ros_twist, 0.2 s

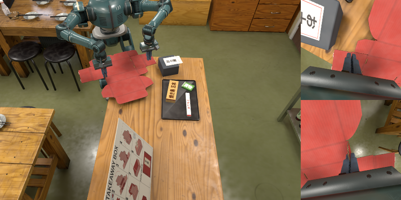R 591 -147 900, 11 0 -99, 7 -100 1, 2. L 554 160 936, 3 -3 -100, 8 -100 3, 3. Base. Camera 1709 -183 1940, -61 19 -77, 30 96 0

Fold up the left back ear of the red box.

right_twist: {linear: {x: 0.032, y: 0.056, z: -0.005}, angular: {x: -0.02, y: 0.13, z: 0.09}}
right_gripper: {position: 0.000}
left_twist: {linear: {x: 0.048, y: 0.032, z: -0.032}, angular: {x: 0.03, y: 0.06, z: 0.00}}
left_gripper: {position: 0.007}
cmd_vel: {linear: {x: 0.000, y: 0.000}, angular: {z: 0.00}}
